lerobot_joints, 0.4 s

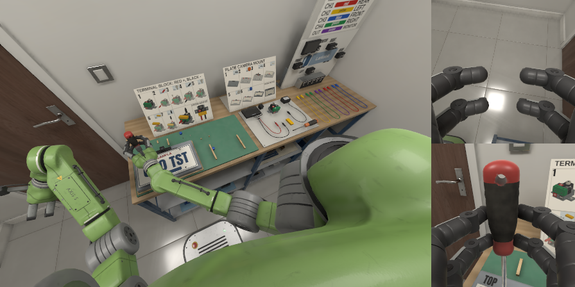R joints -46 -28 80 36 88 31 -12, 584 165 222, 94 33 -7, 33 -94 -1, 25, tips 18 -21 147, 18 20 147, -18 17 145, -18 -17 147. L joints 18 -10 60 73 4 -134 -160, 438 501 215, -10 70 -71, 99 15 0, 30, tips 18 23 130, 18 -23 131, -18 -23 130, -18 23 130. Torso joints 783. Base. Camera 103 -24 758, 52 -22 -82, -39 -92 0
{"right_j1.pos": -46.5, "right_j2.pos": -27.5, "right_j3.pos": 80.2, "right_j4.pos": 35.8, "right_j5.pos": 87.7, "right_j6.pos": 31.4, "right_j7.pos": -11.7, "right_grip.pos": 20, "right_thumb_x.pos": 17.6, "right_thumb_y.pos": -20.5, "right_thumb_z.pos": 146.6, "right_index_x.pos": 18.4, "right_index_y.pos": 20.3, "right_index_z.pos": 146.6, "right_middle_x.pos": -18.4, "right_middle_y.pos": 16.9, "right_middle_z.pos": 145.3, "right_ring_x.pos": -18.4, "right_ring_y.pos": -17.4, "right_ring_z.pos": 146.8, "left_j1.pos": 18.4, "left_j2.pos": -10.3, "left_j3.pos": 60.0, "left_j4.pos": 72.8, "left_j5.pos": 3.7, "left_j6.pos": -134.4, "left_j7.pos": -159.9, "left_grip.pos": 24, "left_thumb_x.pos": 18.4, "left_thumb_y.pos": 22.9, "left_thumb_z.pos": 130.3, "left_index_x.pos": 18.4, "left_index_y.pos": -22.8, "left_index_z.pos": 130.7, "left_middle_x.pos": -18.4, "left_middle_y.pos": -22.7, "left_middle_z.pos": 130.4, "left_ring_x.pos": -18.4, "left_ring_y.pos": 22.7, "left_ring_z.pos": 130.5, "t1.pos": 783.1, "forward.pos": 0.0, "left.pos": 0.0, "turn_left.pos": 0.0}

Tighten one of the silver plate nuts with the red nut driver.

{"right_j1.pos": -32.5, "right_j2.pos": -41.1, "right_j3.pos": 92.0, "right_j4.pos": 36.7, "right_j5.pos": 100.1, "right_j6.pos": -1.7, "right_j7.pos": -9.5, "right_grip.pos": 8, "right_thumb_x.pos": 18.6, "right_thumb_y.pos": 7.4, "right_thumb_z.pos": 133.6, "right_index_x.pos": 18.4, "right_index_y.pos": -18.7, "right_index_z.pos": 125.6, "right_middle_x.pos": -18.4, "right_middle_y.pos": -17.8, "right_middle_z.pos": 126.4, "right_ring_x.pos": -18.4, "right_ring_y.pos": 19.8, "right_ring_z.pos": 124.8, "left_j1.pos": 18.4, "left_j2.pos": -10.0, "left_j3.pos": 59.8, "left_j4.pos": 72.4, "left_j5.pos": 3.5, "left_j6.pos": -134.1, "left_j7.pos": -160.0, "left_grip.pos": 24, "left_thumb_x.pos": 18.4, "left_thumb_y.pos": 22.9, "left_thumb_z.pos": 130.3, "left_index_x.pos": 18.4, "left_index_y.pos": -23.1, "left_index_z.pos": 130.0, "left_middle_x.pos": -18.4, "left_middle_y.pos": -22.8, "left_middle_z.pos": 130.3, "left_ring_x.pos": -18.4, "left_ring_y.pos": 22.6, "left_ring_z.pos": 130.4, "t1.pos": 783.8, "forward.pos": 0.0, "left.pos": 0.0, "turn_left.pos": 0.0}
